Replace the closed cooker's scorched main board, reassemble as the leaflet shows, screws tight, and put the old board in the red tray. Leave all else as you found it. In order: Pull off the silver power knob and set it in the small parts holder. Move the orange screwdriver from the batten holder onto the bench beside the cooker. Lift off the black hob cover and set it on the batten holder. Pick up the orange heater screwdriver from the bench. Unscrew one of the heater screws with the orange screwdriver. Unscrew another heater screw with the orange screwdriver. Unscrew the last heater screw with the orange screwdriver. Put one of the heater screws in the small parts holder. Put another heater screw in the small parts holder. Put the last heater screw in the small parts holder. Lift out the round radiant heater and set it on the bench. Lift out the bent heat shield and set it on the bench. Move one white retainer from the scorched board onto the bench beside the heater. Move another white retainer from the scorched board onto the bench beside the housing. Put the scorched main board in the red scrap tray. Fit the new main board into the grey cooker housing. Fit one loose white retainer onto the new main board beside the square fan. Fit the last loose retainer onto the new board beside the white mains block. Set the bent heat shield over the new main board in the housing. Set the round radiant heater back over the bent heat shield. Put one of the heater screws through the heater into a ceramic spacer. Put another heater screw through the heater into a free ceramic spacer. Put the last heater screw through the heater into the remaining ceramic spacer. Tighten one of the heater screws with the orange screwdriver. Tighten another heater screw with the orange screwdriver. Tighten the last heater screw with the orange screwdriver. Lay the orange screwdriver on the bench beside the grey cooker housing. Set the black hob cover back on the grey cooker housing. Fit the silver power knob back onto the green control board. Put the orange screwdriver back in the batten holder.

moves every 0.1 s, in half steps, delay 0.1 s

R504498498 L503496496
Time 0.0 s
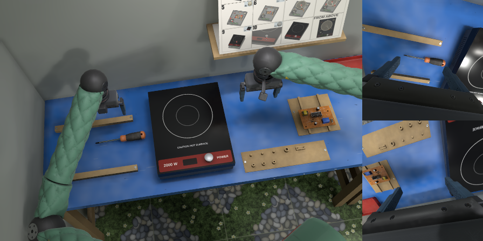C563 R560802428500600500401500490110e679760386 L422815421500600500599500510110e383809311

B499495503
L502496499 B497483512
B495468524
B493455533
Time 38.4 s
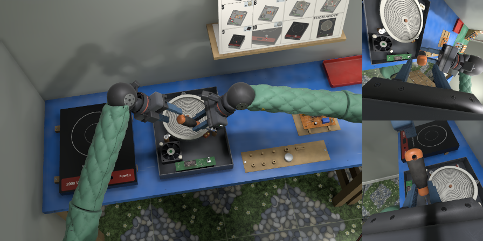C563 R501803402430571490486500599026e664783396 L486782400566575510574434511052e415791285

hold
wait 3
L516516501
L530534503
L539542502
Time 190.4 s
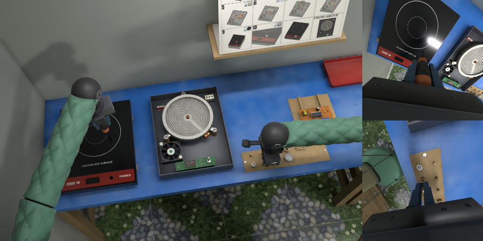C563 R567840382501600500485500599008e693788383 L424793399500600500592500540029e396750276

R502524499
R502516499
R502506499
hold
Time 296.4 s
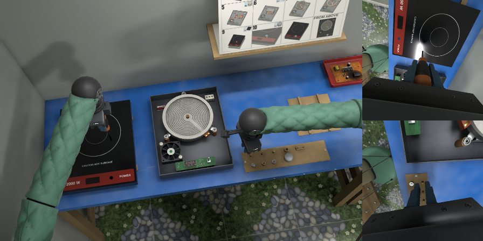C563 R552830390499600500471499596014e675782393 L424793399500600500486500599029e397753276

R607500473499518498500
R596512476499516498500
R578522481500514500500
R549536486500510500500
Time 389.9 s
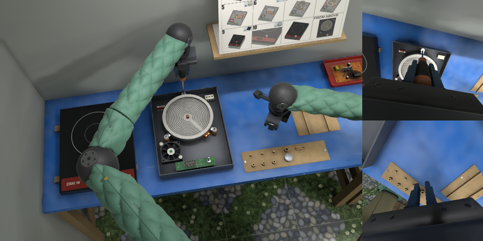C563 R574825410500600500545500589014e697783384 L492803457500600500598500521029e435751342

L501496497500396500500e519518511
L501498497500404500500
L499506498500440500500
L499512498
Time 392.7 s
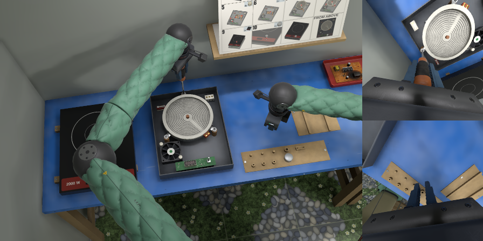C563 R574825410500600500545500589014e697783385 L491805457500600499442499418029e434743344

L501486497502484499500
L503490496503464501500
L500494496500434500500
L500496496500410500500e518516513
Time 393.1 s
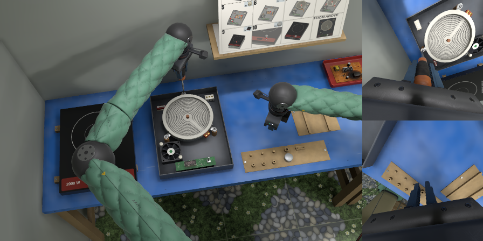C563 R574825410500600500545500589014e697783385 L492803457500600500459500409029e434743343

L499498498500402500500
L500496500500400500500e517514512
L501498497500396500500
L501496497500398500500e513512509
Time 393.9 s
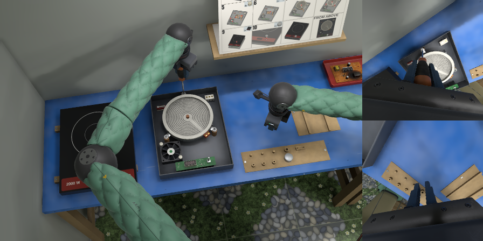C563 R574825410500600500545500589014e697783384 L492803457500600500586500449029e434748342

L501498497500396500500
L501498497500400500500
L501498497500398500500e519520511
L501496497500398500500
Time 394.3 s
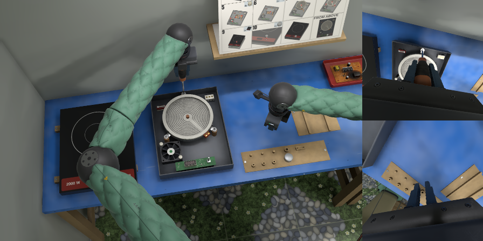C563 R574825410500600500545500589014e697783384 L492803457500600500598500521029e435751342

L501496497500398500500
L500498496500404500500e515516508
L498504496500440500500
L499510498
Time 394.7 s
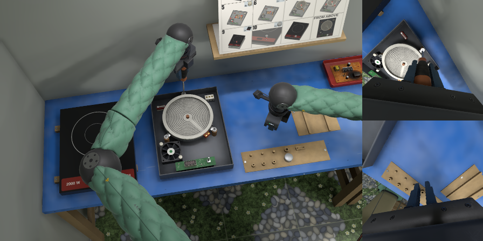C563 R574825410500600500545500589014e697783384 L492803457500600500562500579029e436754342

L501510497500514500500
L501504497500538500500
L499504498500562500500
L499504498500580500500
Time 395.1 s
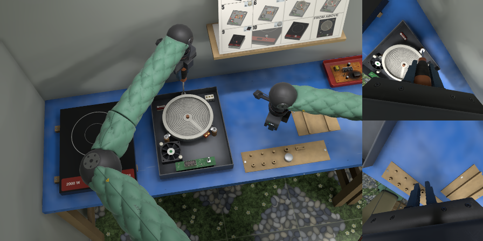C563 R574825410500600500545500589014e697783384 L492805457500600500571500570029e436754342

L499504498500590500500e506488508
L499504498502590499500
L499504498502592499500
L499504498502588499500
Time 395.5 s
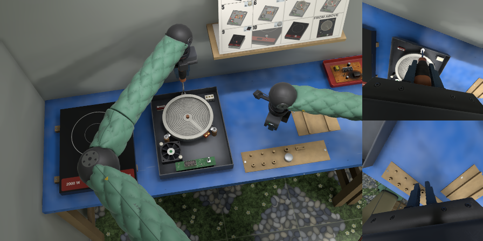C563 R574825410500600500545500589014e697783384 L492805457500600500599500515029e435751342

L499504498501558502500
hold
L501504497
hold
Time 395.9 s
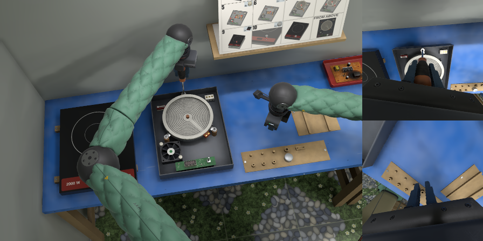C563 R574825410500600500545500589014e697783384 L492805457500600499599500484029e435750343

L499504498502510499500
L499504498502540499500
L501504497502564499500e510494511
L501504497503552501500
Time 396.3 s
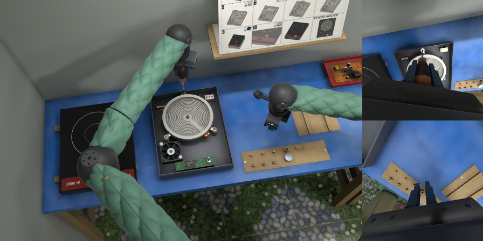C563 R574825410500600500545500589014e697783384 L491805457500600500595500468029e435750343

hold
hold
L499504498500508500500
hold
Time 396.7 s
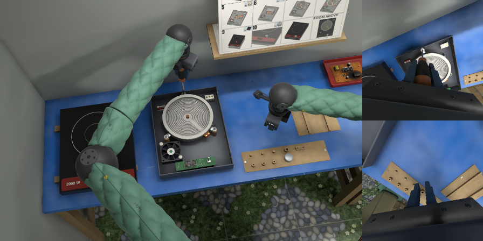C563 R574825410500600500545500589014e697783384 L492805457500600500590500456029e435749343

L501504497
L501504497503504501500
L501502497503492501500
L501498497503480501500
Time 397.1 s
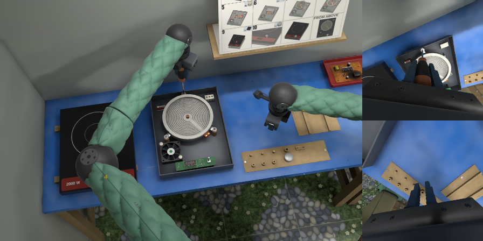C563 R574825410500600500545500589014e697783384 L491805457500600500590499456029e435749343

L501498497503484501500
L501498497502494499500
hold
hold
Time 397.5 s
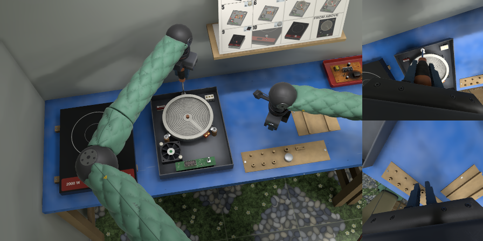C563 R574825410500600500545500589014e697783384 L491805457500600500593500464029e435749342

L502470499
L501444497500498500500
L506438490500490500500
L515460477500482500500
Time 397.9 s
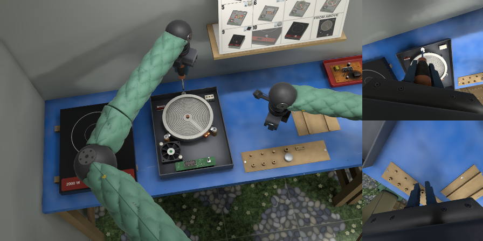C563 R574825410500600500545500589014e697783384 L492798457500600500594500465029e434747342

L522478469500472500500e504502503
L524492463500466500500e503508501
L525496461500464500500e503512501
L525498461500464500500e502514499
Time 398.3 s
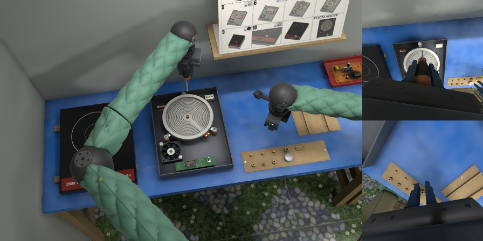C563 R574825410500600500545500589014e697783384 L496794451500600501599500483029e432746341

L528496461500464500500e502512499
L528496461499464498500
L528496461499464498500
L527496460500464500500
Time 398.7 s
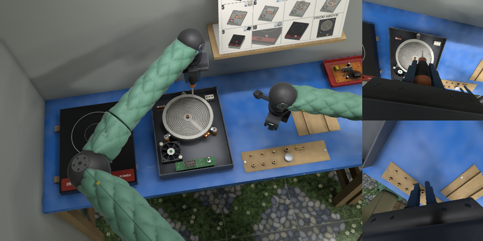C563 R574825410500600500545500589014e697783384 L502794443500600500599500512029e430748338

L527498460500464500500
L528498461500464500500
L528498461500464500500
L528496461500464500500
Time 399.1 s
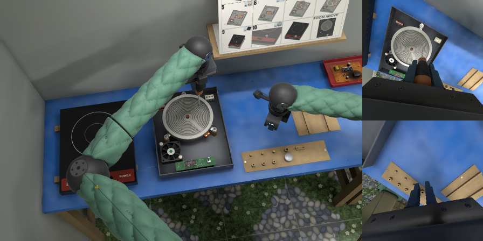C563 R574825410500600500545500589014e697783384 L508794435500600501592500538029e429751336

L526496462499464498500e504512500
L528496461499464498500e505510502
L527496460500464500500
L527498460500464500500
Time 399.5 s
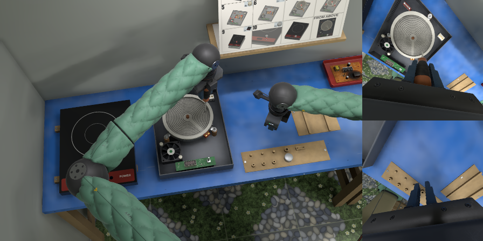C563 R574825410500600500545500589014e697783384 L513794427500600500579500561029e428753334

L526498462500464500500
L526498462498464501500
L526498462500466500500
L525500465500468500500
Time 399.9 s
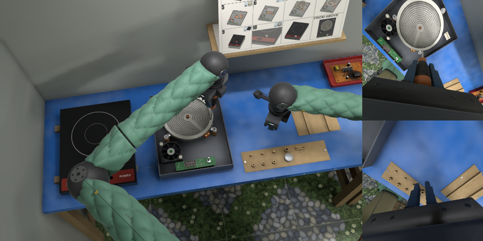C563 R574825410500600500545500589014e697783384 L519794419499600500560500580029e428756333

L515512477499480498500
L507520487499484498500
L502516495500464500500e507516501
L501504497500436500500e509514504
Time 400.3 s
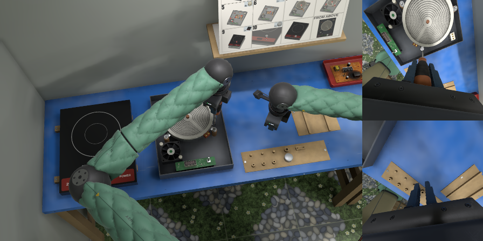C563 R574825410500600500545500589014e697783384 L522798415500600500546500589029e428759332

L501498497500422500500
L499496498500420500500
L499496498500420500500
L501496497500426500500
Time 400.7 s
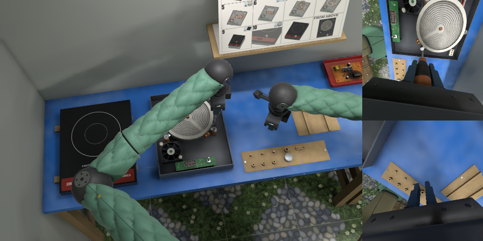C563 R574825410500600500545500589014e697783384 L521798416500600500491500600029e429763332

L501498497501452502500e509510504
hold
hold
hold
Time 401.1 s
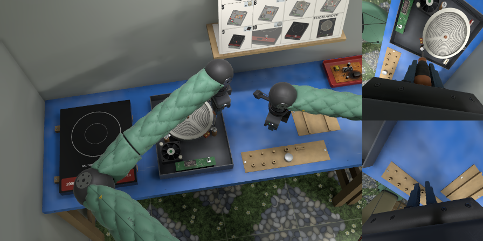C563 R574825410500600500545500589014e697783384 L522798416499600500463500593029e430765332

hold
L500512496
L498526492
L499526494
L500514496
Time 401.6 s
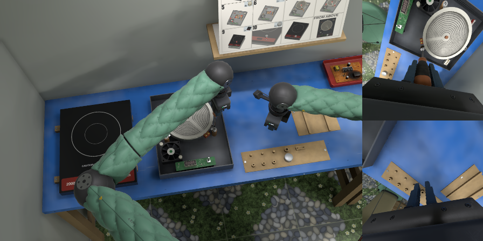C563 R574825410500600500545500589014e697783384 L522801415499600500464500593029e430766331

L501508497
L501508497500502500500
L499506498500516500500
L499506498500538500500
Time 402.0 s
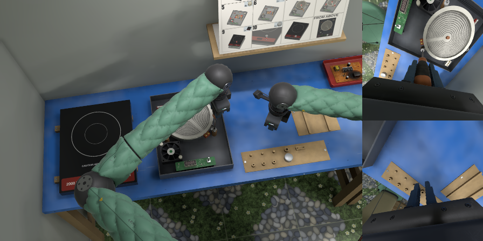C563 R574825410500600500545500589014e697783384 L522804415500600500464500593029e430767330

L499506498500570500500e499486507
L499506498500594500500
L499506498500608500500
L501506497500612500500e497476508
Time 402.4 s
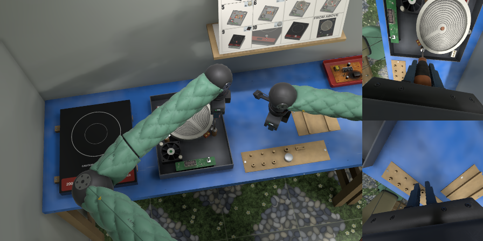C563 R574825410500600500545500589014e696783384 L521804415500600500509500600029e429764331

L500506496500614500500
L498504496500612500500
L498504496500612500500
L499504498500612500500e499480507
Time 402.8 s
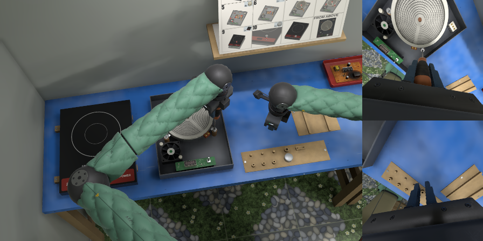C563 R574825410500600500545500589014e696783384 L522804415500600500577500563029e427759331

L499504498501612502500
L499504498503610501500
L499504498502612499500e502482508
L499504498502610499500
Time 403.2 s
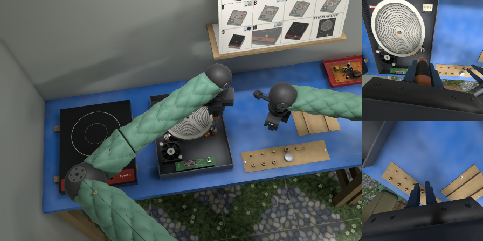C563 R574825410500600500545500589014e697783384 L521804415500600500599500488029e426754332

L501504497503610501500
L501504497503612501500
L501504497502612499500e501484506
L499504498502610499500
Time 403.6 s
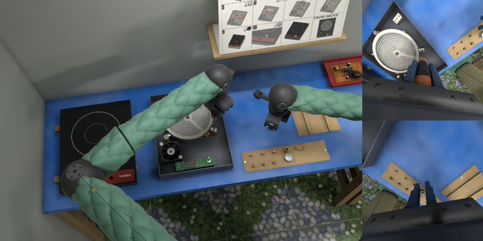C563 R574825410500600500545500589014e697783384 L521804415500600500560500420029e425750333

L501504497502612499500
L501504497502614499500
L502504499502614499500e505486509
L502504499502612499500
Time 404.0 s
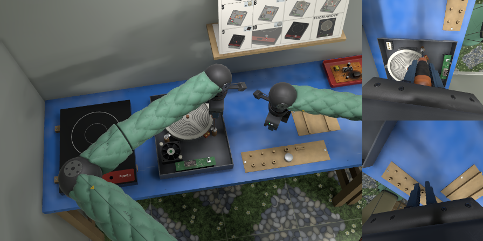C563 R574825410500600500545500589014e697783384 L521804415500600500485500401029e425746333

L501504497502610499500
L501504497502614499500
L501504497502612499500e503490505
L501504497500604500500
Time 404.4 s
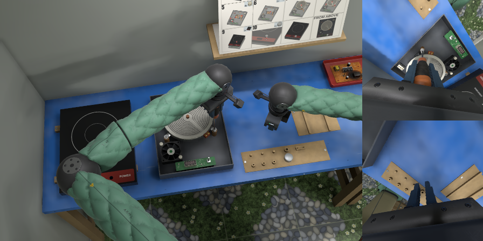C563 R574825410500600500545500589014e697783384 L521804415500600500418500442029e425743334

L501504497500568500500
hold
hold
hold
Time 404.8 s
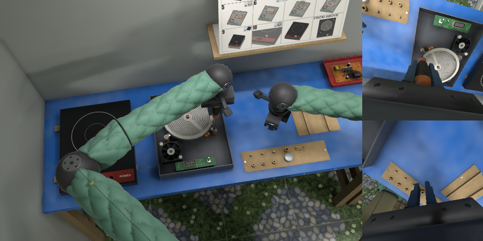C563 R574825410500600500545500589014e697783384 L521804415499600499401499488029e425740334

L501496497
L501488497502498499500
L501486497502484499500
L501490497500462500500
L500496496500430500500e507510505
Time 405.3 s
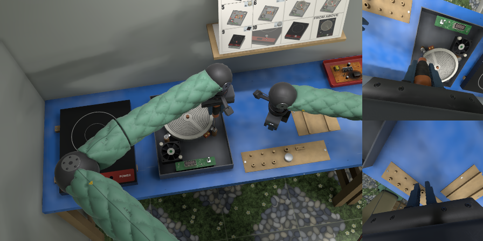C563 R574825410500600500545500589014e697783384 L521803415500600500402500481029e424740334

L499496498500402500500
L499496498500388500500
L501498497500386500500e506520504
L501498497500386500500
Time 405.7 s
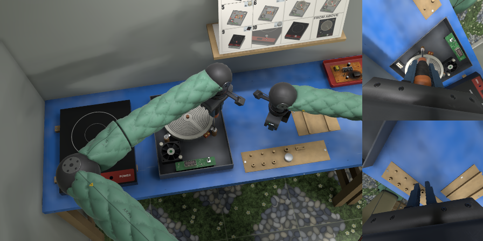C563 R574825410500600500545500589014e697783384 L521803415500600500437500422029e425742334

L499496498500384500500
L499498498500388500500e508522503
L501498497500388500500
L500498496500386500500e508520503
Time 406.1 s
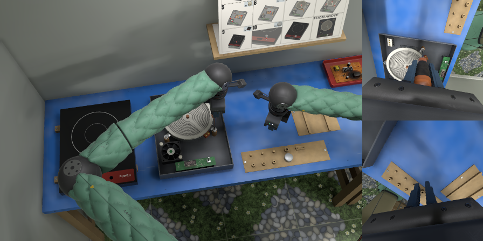C563 R574825410500600500545500589014e697783384 L521803415500600500516500401029e425746333

L501496497500388500500
L499496498500388500500
L501498497500386500500e509520504
L501498497500386500500
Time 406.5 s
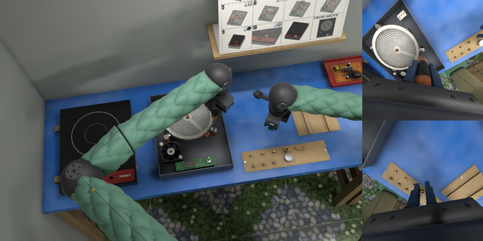C563 R574825410500600500545500589014e697783384 L521803415500600500583500444029e425750332

L501496497500386500500
L501498497500388500500
L501496497500388500500e511524504
L501498497500388500500
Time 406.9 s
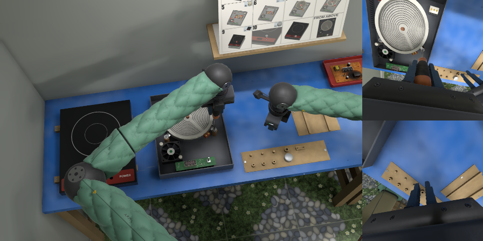C563 R574825410500600500545500589014e697783384 L521803415500600500597500524029e426754332

L501496497500386500500
L501498497500386500500e513526503
L499496498501388502500
L499498498501386502500
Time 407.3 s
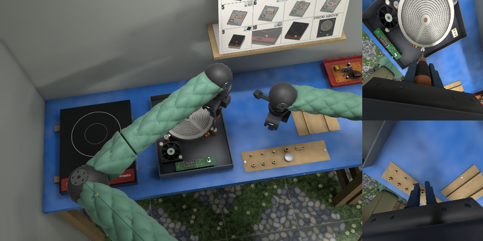C563 R574825410500600500545500589014e697783384 L521803415500600500549500587029e427759331

L499498498500392500500e512528501
L499506498500434500500
L499512498
L501510497502512499500
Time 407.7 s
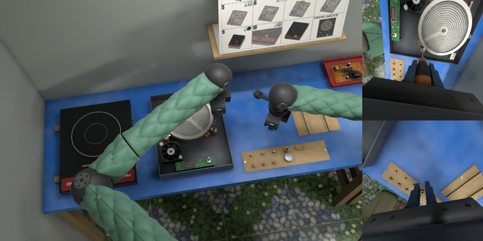C563 R574825410500600500545500589014e697783384 L521804415500600500490500599029e428763331

L501504497500538500500
L501504497500570500500
L501504497500598500500e500480509
L499504498500612500500
